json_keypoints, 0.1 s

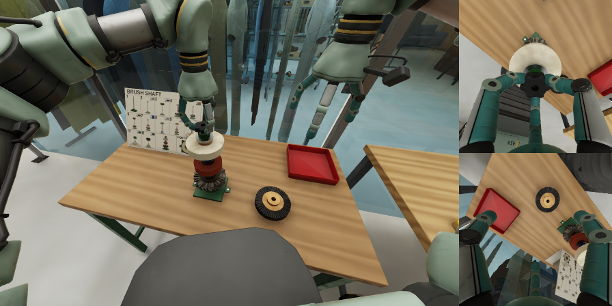R 410 -262 365, 0 0 -100, 14 99 0, 135, tips 0 -76 147, 65 38 147, -65 38 147. L 491 20 309, 0 0 -100, 83 -55 0, 32, tips 0 23 145, 22 -12 145, -21 -13 145. Base. Head -7 43. Camera 109 -11 555, 72 -9 -69, -12 -99 0
{"right": {"points": [410.0, -261.8, 484.5, 398.9, -338.6, 364.6, 421.2, -185.1, 364.4], "thumb": [0.0, -76.0, 146.6], "index": [65.2, 37.7, 146.8], "middle": [-65.2, 37.6, 146.8]}, "left": {"points": [490.6, 20.0, 428.6, 512.2, 5.8, 308.6, 468.9, 34.6, 308.7], "thumb": [0.0, 22.9, 144.9], "index": [21.6, -12.1, 145.4], "middle": [-20.9, -12.6, 145.4]}, "base": [0.0, 0.0, 0.000], "head": [-0.120, 0.751]}

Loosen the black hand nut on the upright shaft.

{"right": {"points": [409.9, -262.2, 484.5, 398.7, -339.2, 364.6, 421.1, -185.3, 364.4], "thumb": [0.0, -75.5, 147.5], "index": [65.5, 37.8, 146.7], "middle": [-65.5, 37.8, 146.7]}, "left": {"points": [490.1, 19.2, 430.4, 508.3, 19.1, 310.4, 471.5, 19.8, 310.4], "thumb": [0.0, -2.0, 130.9], "index": [-12.3, 6.9, 121.5], "middle": [12.1, 6.3, 121.5]}}
